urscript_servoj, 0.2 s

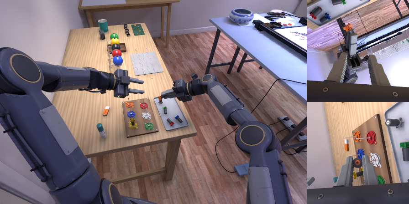R joints -16 87 30 27 9 63 -5, 609 248 137, -13 84 -53, 26 -48 -83, 15. L joints 47 23 15 98 54 50 30, 531 336 218, 64 -60 -47, 76 45 46, 36. Torso joints 508. Camera 46 37 722, 62 30 -73, 44 -90 0
servoj([-0.2866, 1.5221, 0.5312, 0.4694, 0.1551, 1.0998, -0.0840]) # right
rq_move(220) # right
servoj([0.8207, 0.4023, 0.2682, 1.7128, 0.9361, 0.8764, 0.5267]) # left
rq_move(172) # left
set_torso([0.508])

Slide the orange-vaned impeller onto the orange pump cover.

servoj([-0.2615, 1.5609, 0.6023, 0.4477, 0.2340, 1.1339, -0.0517]) # right
rq_move(255) # right
servoj([0.8178, 0.4006, 0.2662, 1.7120, 0.9326, 0.8765, 0.5338]) # left
